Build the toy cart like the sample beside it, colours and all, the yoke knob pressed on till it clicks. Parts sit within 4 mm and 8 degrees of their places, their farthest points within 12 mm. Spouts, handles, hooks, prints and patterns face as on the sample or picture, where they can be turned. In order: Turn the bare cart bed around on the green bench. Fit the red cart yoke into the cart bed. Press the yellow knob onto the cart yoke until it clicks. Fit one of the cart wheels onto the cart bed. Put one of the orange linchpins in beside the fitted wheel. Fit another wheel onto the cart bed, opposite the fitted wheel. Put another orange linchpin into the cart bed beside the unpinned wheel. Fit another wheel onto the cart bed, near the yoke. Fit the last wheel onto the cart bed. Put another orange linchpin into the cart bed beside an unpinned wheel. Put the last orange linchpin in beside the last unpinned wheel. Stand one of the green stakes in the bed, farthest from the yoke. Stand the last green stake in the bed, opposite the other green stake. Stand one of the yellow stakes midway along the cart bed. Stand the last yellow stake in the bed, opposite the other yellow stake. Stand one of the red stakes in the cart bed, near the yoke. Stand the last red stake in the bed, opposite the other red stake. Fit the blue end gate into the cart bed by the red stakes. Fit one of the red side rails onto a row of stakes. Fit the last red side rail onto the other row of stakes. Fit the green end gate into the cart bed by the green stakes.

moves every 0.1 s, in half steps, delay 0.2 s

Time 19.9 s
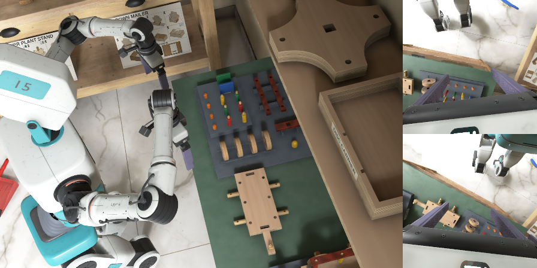C554 R440825464500600500447500585128e436770390 L417835549500600500447500585128e350786577

hold
B500500497
B500500488
B500500476
B500500465
R500500498 L502500498 B500500455
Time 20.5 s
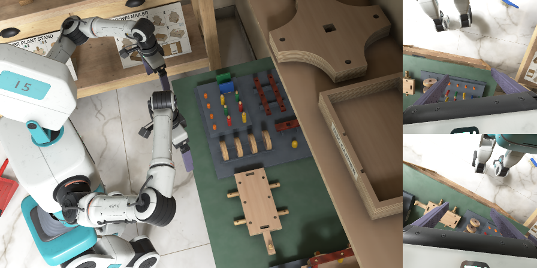C554 R440825462500600500449500586128e435770389 L419835547500600500449500586128e352786577

R500500498 L502500498 B500500446
B500500439
R500500498 L500500498 B500500433
B500500428
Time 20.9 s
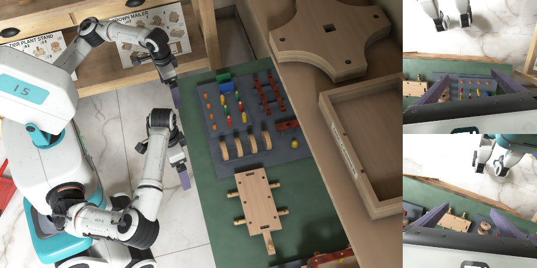C554 R440825445500600500463500593128e425770375 L432835532500600500463500593128e368786572

B500500425
B500500425
B500500426
B500500429
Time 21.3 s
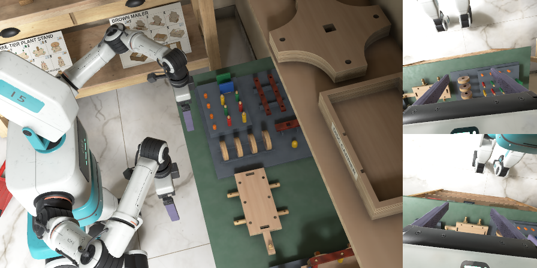C554 R434825420500600500485500599128e404770356 L446835507500600500484500599128e392786561

B500500434
B500500441
B500500449
B500500458
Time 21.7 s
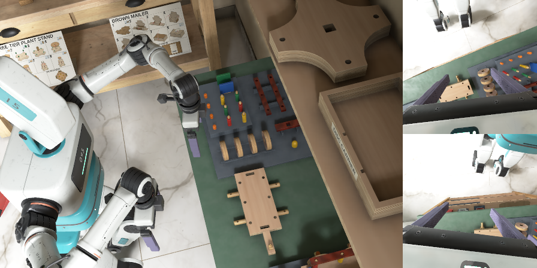C554 R424825399500600500506500600128e380770342 L454835481500600500506500600128e414786545

L500500502 B500500468
B500500479
R502500502 B500500491
L500500502 B507500498
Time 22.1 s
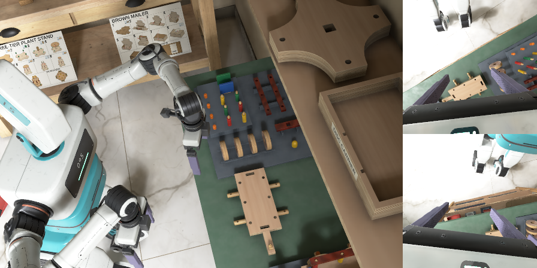C554 R416825388500600500518500598128e364770336 L456835466500600500518500598128e425786533

B520500500
B535500500
B547500499
B553500499
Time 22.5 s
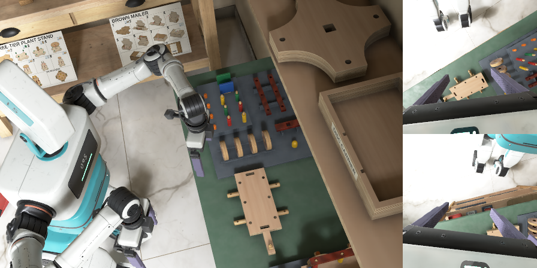C554 R421825387501600500519500598128e366770335 L462834464501600500519500598128e430786531

B553500499
B548500499
B538500499
B524500499
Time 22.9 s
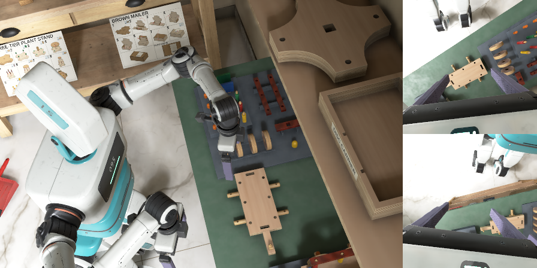C554 R444825382500600500519500598128e388770331 L485835459500600500519500598128e452786526

R496498502 B509500498
B500500488
B497500472
B499500461
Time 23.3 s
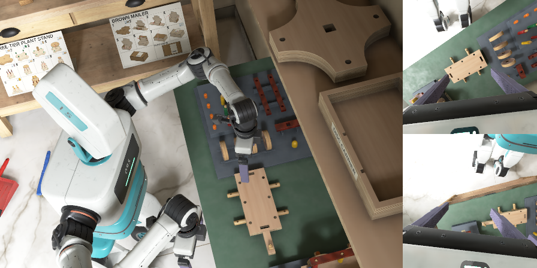C554 R453825379500600500520500598128e399770328 L494835457500600500520500598128e464786523

R500500496 B500500462
R500500498 B501500476
R500500502
hold
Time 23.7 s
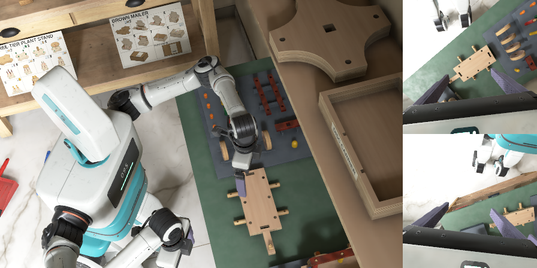C554 R444825370500600500531500595128e386770326 L493835443500600500530500595128e470786513

R502500502
hold
hold
hold
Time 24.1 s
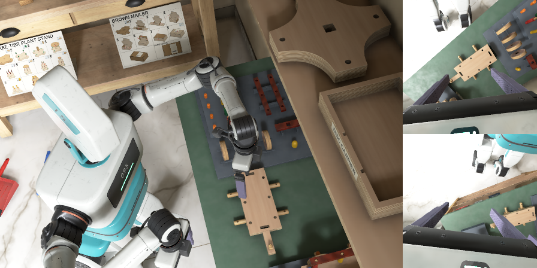C554 R444825371500600500531500595128e384770326 L493835443500600500531500595128e471786512

R506508510502492494500
R511516523503484488500
R516524537505472480500
R522532551507462472500
R525538559510458466500
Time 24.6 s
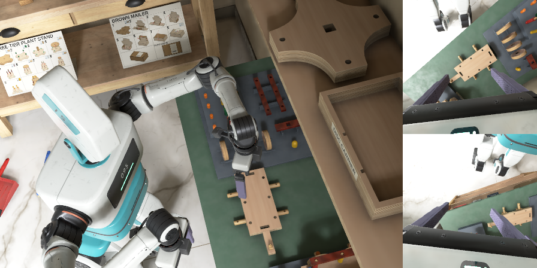C554 R445827373504600501525498597128e384771325 L493835443500600500531500595128e471786512

R525540561510456466500e489528481
R525540563510454466500e491528484
R525538565510454464500
R523536561510456464500
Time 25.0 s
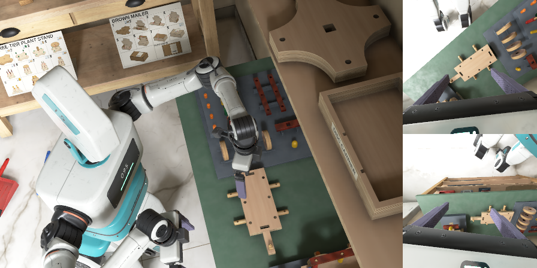C554 R450835385526596512492490599128e383776321 L493835443500600500531500595128e471786512

R521532557510456466500
R517528553510456466500
R514524545510458468500
R510520533507466474500
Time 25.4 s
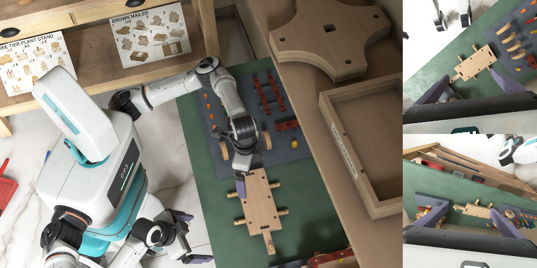C554 R455843399542585530455491589128e383785318 L493835443500600500531500595128e471786512

R509518526505476482500
R509524528505482488500e512516501
R509532530502486490500e520512503
R505532520502492492500e516512505
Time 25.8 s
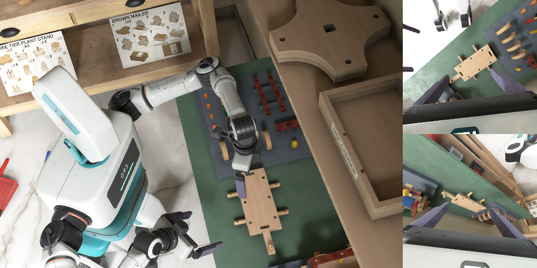C554 R458848408548574547432497573128e381793315 L493835443500600500531500595128e471786512

R502528506e506514500
R500516500
R500504498500500500500
hold
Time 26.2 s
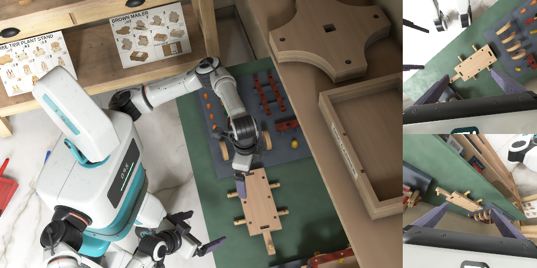C554 R459855412548571552427500568128e384796316 L493835443500600500531500595128e471786512

hold
R500500500 L502506500500490500500
L502514502500480500500
L504526504500466500500
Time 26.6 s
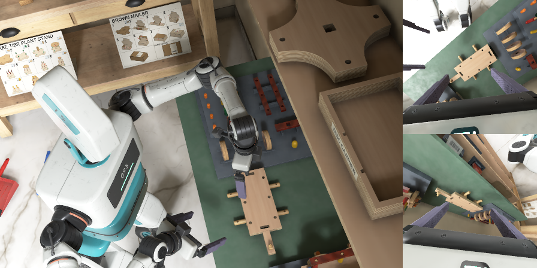C554 R459855412548571552427500568128e384796316 L493835443500600500531500595128e471786512

L506534504500454500500
L506538504500448500500
L506540504500446500500
L508540504500444500500
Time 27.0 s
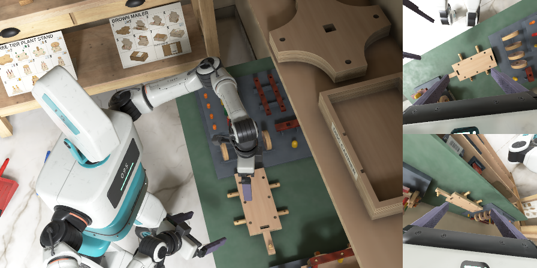C554 R459855412548571552427500568128e384796316 L494840443500600500506500600128e472788513

L508540504500444500500
L506542504500444500500
L506542504500444500500
L506540504498444500500e500506510
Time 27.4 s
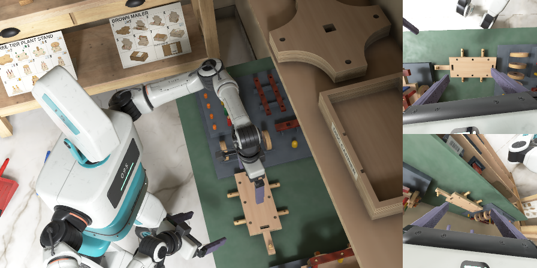C554 R459855412548571552427500568128e384796316 L496849444500600500463500593128e472792515

L506540504500444500500e500508508
L506540504500444500500
L506542504500444500500
L508540504500444500500
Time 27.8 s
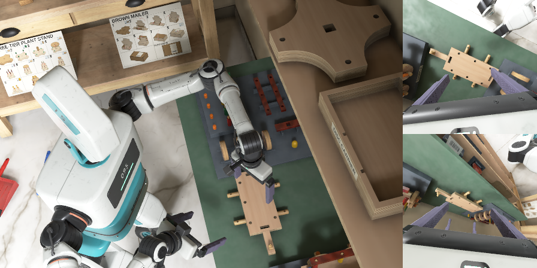C554 R459855412548571552427500568128e384797316 L497858445500600500427500569128e473794516

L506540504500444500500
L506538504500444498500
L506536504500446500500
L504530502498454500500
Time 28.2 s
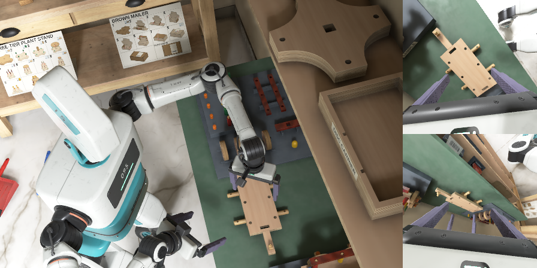C554 R459855412548571552427500568128e384796316 L499868446500600500405500531128e473798517

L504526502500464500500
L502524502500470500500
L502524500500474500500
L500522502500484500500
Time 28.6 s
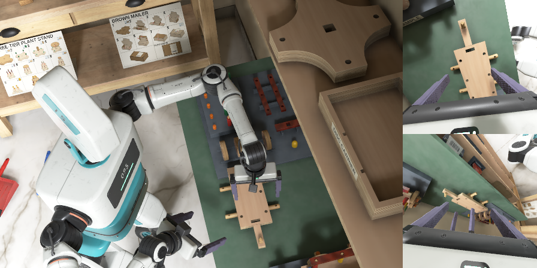C554 R459855412548571552427500568128e384796316 L499875447500600500400500496128e474801517

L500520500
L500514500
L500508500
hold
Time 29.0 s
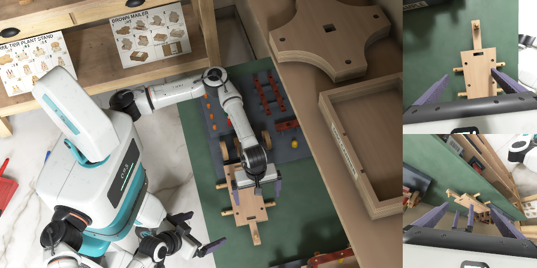C554 R459855412548571552427500568128e384797316 L500880447500600500402500483128e474803517

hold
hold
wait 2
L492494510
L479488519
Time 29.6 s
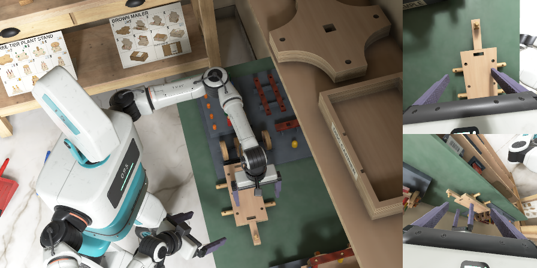C554 R459855412548571552427500568128e384797316 L500881447500600500401500483128e474804517

L466482530500502498500e490482538
L460480536500504498500e488482543
L464490532e488492539
R500500500 L475506523e493500522
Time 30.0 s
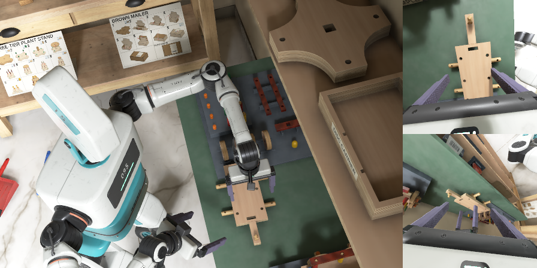C554 R459855412548571552427500568128e384797316 L494878452501600500401501484128e472802522

L487516511
L496518502
L500514500
L502508500
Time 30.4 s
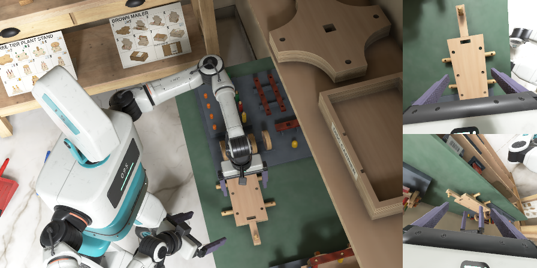C554 R459855412548571552427500568128e384796316 L490879456501600500401501485128e471801529

hold
hold
L500500500
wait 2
L498512500500502502500
L498522500
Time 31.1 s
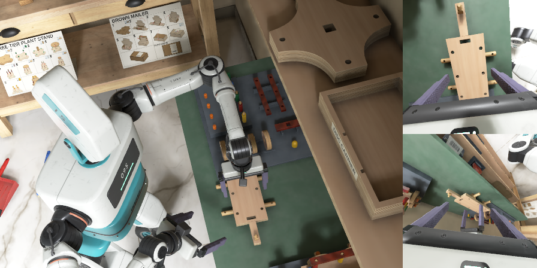C554 R459855412548571552427500568128e384796316 L490881456501600500401501485128e471802528

L500530500
L500532500
L500524500
L500514500
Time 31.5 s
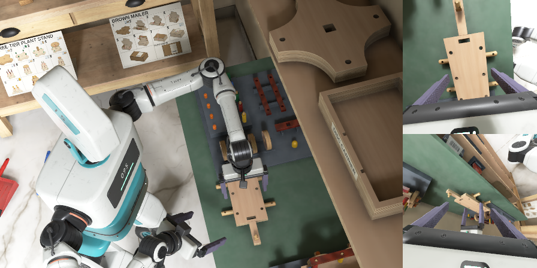C554 R459855412548571552427500568128e384796316 L489885456500600500401500486128e471804528

L500506500
L500502500
hold
L500500500500500500470
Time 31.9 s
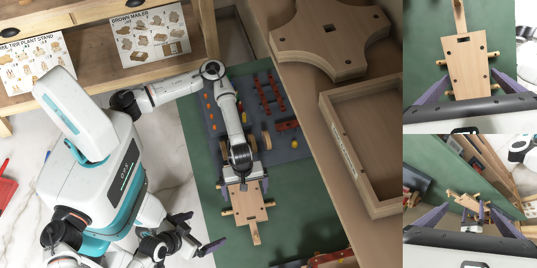C554 R459855412548571552427500568128e384796316 L489889456500600500401500486128e471806528

hold
hold
hold
hold
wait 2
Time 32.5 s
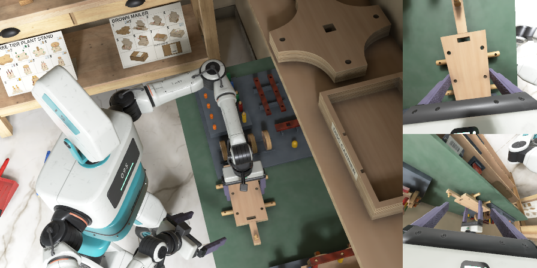C554 R459855412548571552427500568128e384796316 L490889456500600500401500486110e471806528

hold
L500494496500496500500
L500488492500490500500
L503486484500476500500
L505490478500462500500
